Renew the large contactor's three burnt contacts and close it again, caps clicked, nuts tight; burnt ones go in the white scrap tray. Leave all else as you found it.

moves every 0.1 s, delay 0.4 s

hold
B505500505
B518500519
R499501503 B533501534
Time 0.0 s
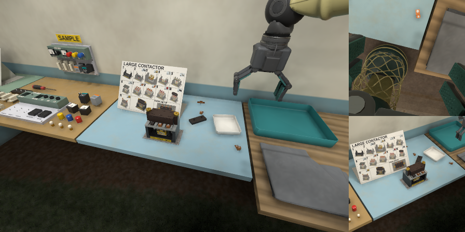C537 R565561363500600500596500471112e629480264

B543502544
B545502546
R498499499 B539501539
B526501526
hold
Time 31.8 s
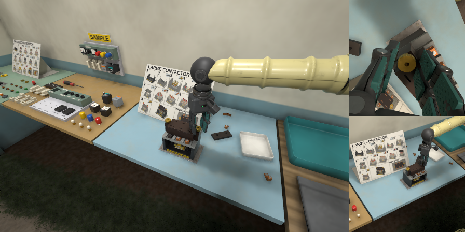C537 R525603372501600500401500483034e630533317

R500500500500553500500
R500500500501553500500e492479493
R500499499501553500500
R500499500500552500500e490479494
R499499500500552500500e489480494
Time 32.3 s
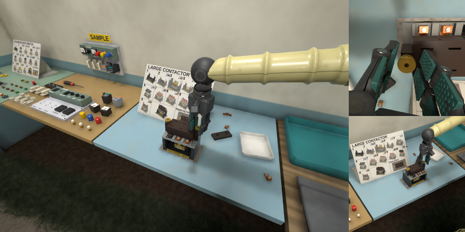C537 R524604372500600500433500574034e627524314

R500500500501552500500
R500500500501553500500e486477492
R499499499500553500500
R500500500500552500500e483476492
R500499500500552500500
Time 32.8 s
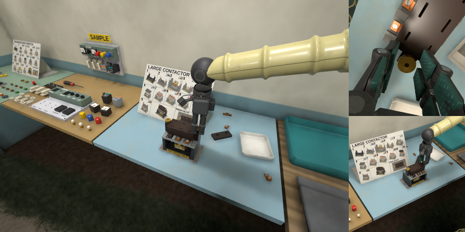C537 R525604372500600500527500596034e622512311

R500499500501553500500e479475490
R500499500501553500500
R500500500500552501500e475474489
R499499500500552500500e473475489
R499499500501552500500
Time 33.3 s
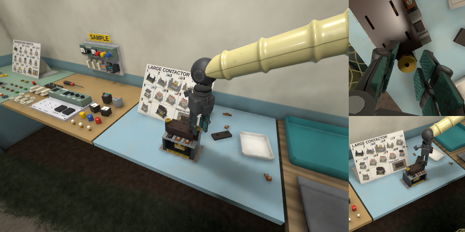C537 R525604372500600500596500527034e612498306

R500499500501545500500e472478489
R500499499500535500500
R501500500500521500500
R500500500500508500500
hold
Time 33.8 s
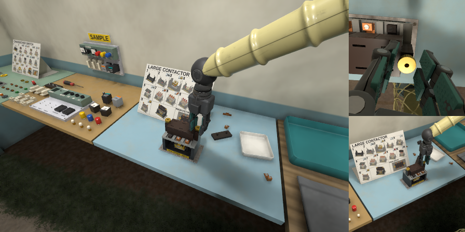C537 R525604372500600500575500434034e597484299

hold
R500500500500494500483
R499500500500485500500e512508504
R500500500500469500500
R500500500500455500500e531523511
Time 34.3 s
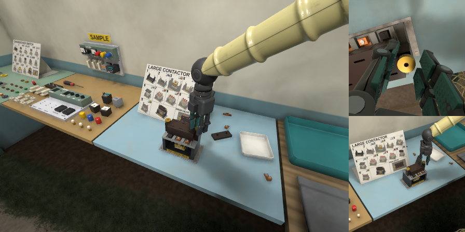C537 R525604372500600500554500416034e590479297

R500500500499448500500
R500500500499447500495e532528513
R500500500500447500500
R500500500500447500500e527528511
R500500500499447500500
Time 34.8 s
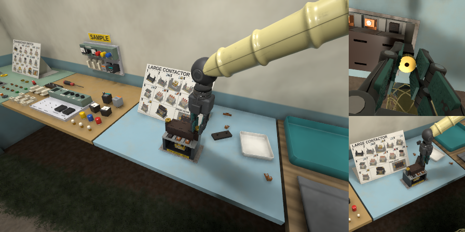C537 R525604372500600500590500456021e599485300

R500500500499447500500e522528510
R500500500500448500500
R500500500499447500500e518526509
R500500500499447500500
R500500500499448500500e514525508
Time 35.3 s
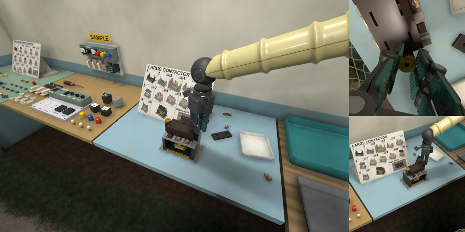C537 R525604372500600500584500554021e614500306

R499500500499448500500
R500500500499448500500e512523507
R500500500499447500500
R499500500499447500500e509522507
R499500500499448500500
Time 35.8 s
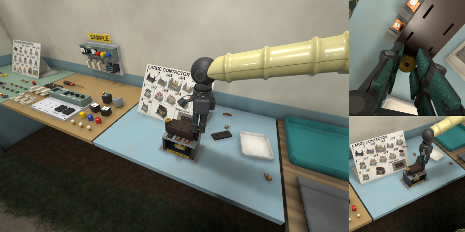C537 R525603372501600500499500600021e623513311

R500501500500447500500e507521506
R499500499500448500500
R499500499499449500500e506519505
R499500500499450500500
R499500500500450500500e504517505
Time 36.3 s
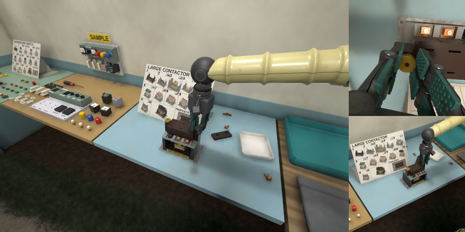C537 R525603372500600500415500552021e628525315

R499499499500455500500
R500499499500464500500e502511503
R499498500500479500500
hold
R500499500500499500500
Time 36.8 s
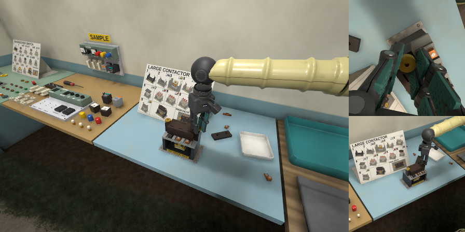C537 R525603372500600500409500459021e631535317

hold
hold
R499497500
R499492500499501500500
R501485499499506500500
R503478498500514500500e501487493
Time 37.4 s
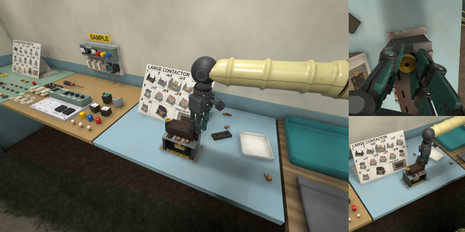C537 R525603372500600500423500437021e632538318

R506481497500528500500e503485490
R509489495500542500500e505482487
R511495495500550500500e505481486
R512498495500551500500e505482486
R511499495500552499500e504482486
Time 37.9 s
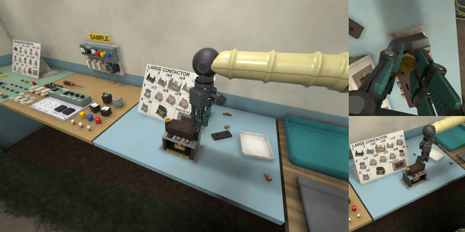C537 R526595372500600500413500450021e632534316

R511499494500553499500e504481485
R511502494500554500500e503481485
R512504495500554500500e503482485
R512512495500553500500e501485488
R511522494500552499500e501488491
